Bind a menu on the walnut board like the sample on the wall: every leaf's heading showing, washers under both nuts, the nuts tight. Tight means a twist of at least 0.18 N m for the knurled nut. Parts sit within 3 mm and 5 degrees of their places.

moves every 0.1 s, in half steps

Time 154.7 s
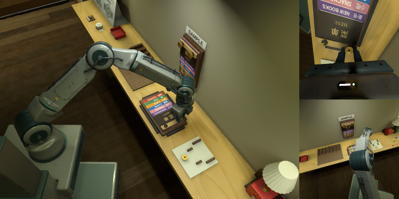C553 R533739404499600499573501568025e453644411

R500500502500614500500e493522530
R500500502500618498500
R500500502500618498500
R502500502500618498500e497526528
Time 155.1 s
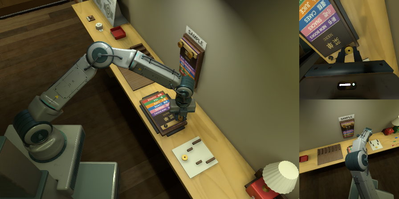C553 R533739403499600500600501493025e452648417

R502500504500620500500
R504500504498620498500
R504500502498618498500e497526524
R504500502500618498500
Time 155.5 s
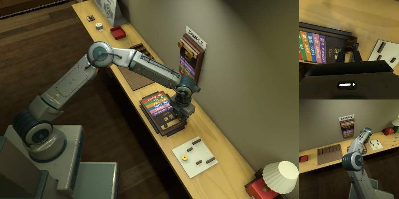C553 R532739403499600499563500422024e451653422

R506500502500618498500e498528522
R506500502500620498500
R506500502498620498500e498528520
R506500500498618498500
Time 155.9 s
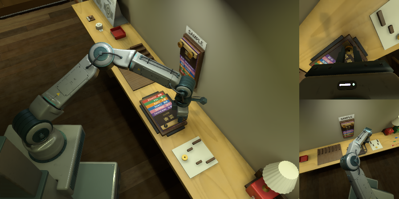C553 R532739404498600499485499401024e451658426

R506500500498618498500e498528516
R506500500498618496500
R504500500498620498500e498528516
R504500500498620498500
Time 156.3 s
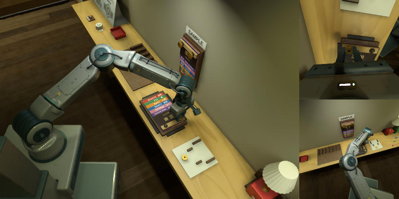C553 R532739404499600500418499443024e451663429

R504500500498618498500e500524512
R504500500498618498500
R502500500498618498500e500526512
R502500500498620498500
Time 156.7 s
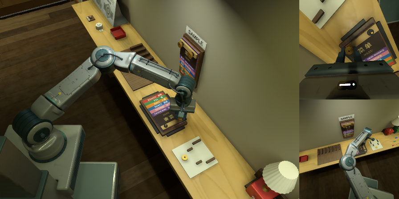C553 R533739404499600499402499521024e451667431

R502500498498620498500e500526510
R502500498500618498500
R500500500500618498500
R500500500498620498500e500518508
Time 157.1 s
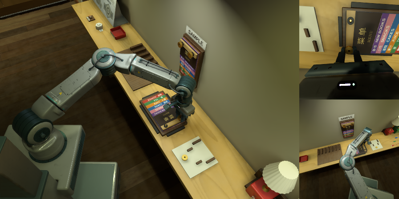C553 R533739404499600500450500586024e451671432

R500500500498620500500
R500500500498610500500e500520506
R500500500498572500500
R500500502498530500500
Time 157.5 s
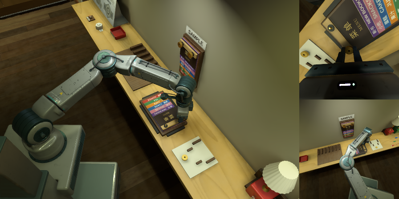C553 R533739403499600500510500599024e451674433

hold
R500500502500500500500
hold
R500500502500500500511
hold
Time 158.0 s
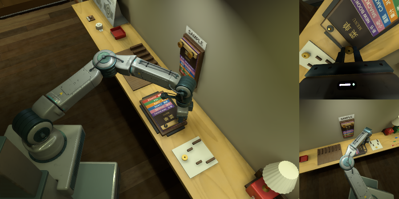C553 R533739404499600500512501599035e451674433

hold
hold
R500500498500474500500
R500500498500430500500e496494500
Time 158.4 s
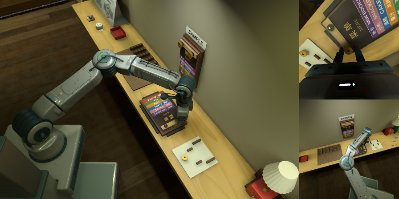C553 R533739404499600499500501600035e451674433

R500498500500396500500
R500498500500384500500e500486496
R500498500500382500500
R498502498500382500500e500484496
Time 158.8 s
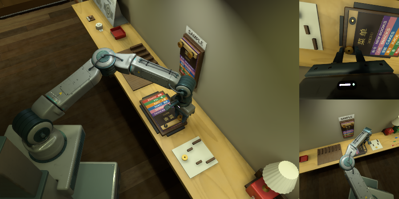C553 R533739404499600499428500570035e451671432

R500498500500380500500
R500500500500380502500e500482492
R500498500500382502500
R500500500502382502500e498482492
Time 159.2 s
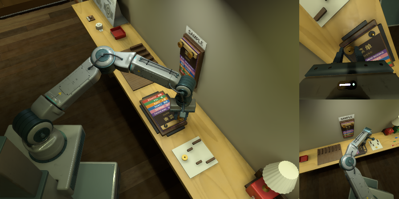C553 R533739404499600499400499495035e451667431

R500498500502382500500
R500500498500382500500e500482492
R500500500500382500500
R500500500500382500500
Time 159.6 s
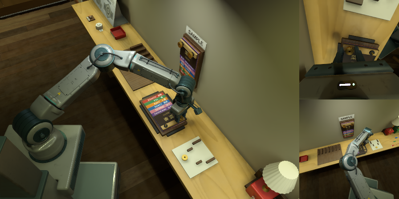C553 R533739404499600499436499423035e451663429

R500498500500380502500e500476486
R498498498500380502500
R500500500500382500500e500480488
R500498500500382500500
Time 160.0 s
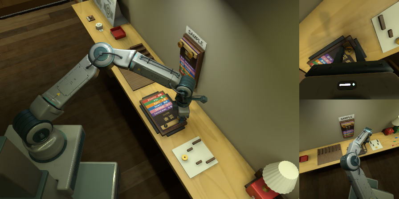C553 R533739404500600499513499401035e451658426

R500500500500382500500
R500500498500382500500e502474480
R500500498500382500500
R498498500500382502500e502480482
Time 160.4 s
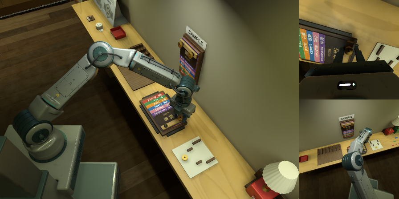C553 R533739404500600499575500434035e451653422

R500498500500382502500
R500498498500382500500
R500500500500382500500e503476474
R500500500500382500500
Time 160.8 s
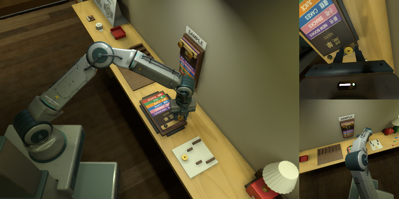C553 R533739404499600499598501520035e452648417

R500500500500382500500e505482476
R500498498500382500500
R498500498500406500500
R500500500500448500500
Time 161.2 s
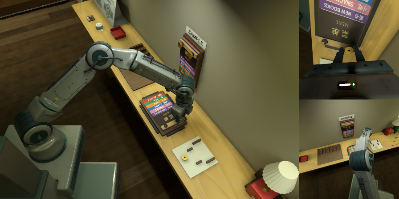C553 R533739404499600499560501580035e453644412

R500500500
hold
R500498500500502500465
hold
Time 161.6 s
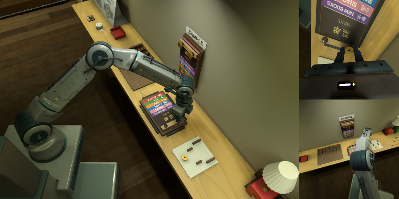C553 R533738404500600499559501581025e453644411

R500500500
hold
R500500500500524500500
R500500500500568500500e498514520
R500500502500604500500
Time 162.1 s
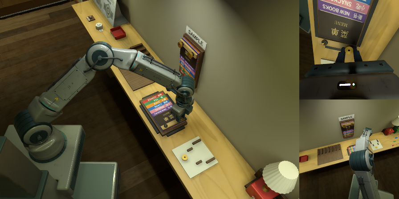C553 R533739404499600499573501568025e453645412

R500500502500616500500
R500500502500618500500e495524530
R502500502500618498500
R502500502498620498500
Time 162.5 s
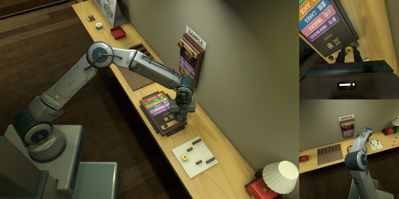C553 R533739403499600500600501494025e452649418

R504500502498620498500e495528526
R504500504500620498500
R504500504500618498500e497530524
R504500502500618498500
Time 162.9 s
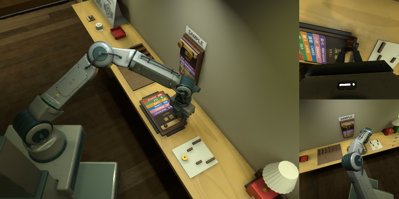C553 R532739404499600499563500422024e451654423

R504500502500618498500
R504500502500620498500e500528520
R506500500500620498500
R506500500498618498500
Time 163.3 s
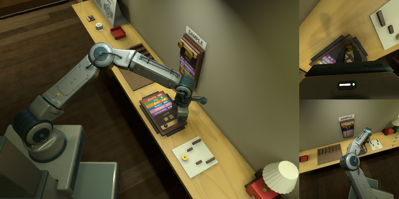C553 R532739404498600500486499401024e451659426

R504500500498618498500e498526516
R504500500498620498500
R504500500498620498500e498528516
R504500500498620498500
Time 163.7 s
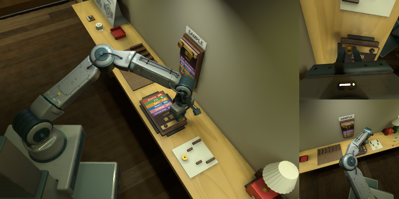C553 R532739404499600500418499443024e451664429

R504500500498620498500
R502500500498620498500e500524510
R502500500498620498500
R502500500498620498500e500524510
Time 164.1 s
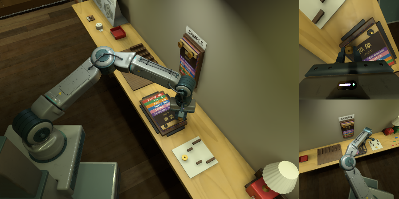C553 R533739404499600499402499522024e450668431

R502500500500620498500
R502500500500620498500e500522508
R500500500500620498500
R500500500498620498500e502520506
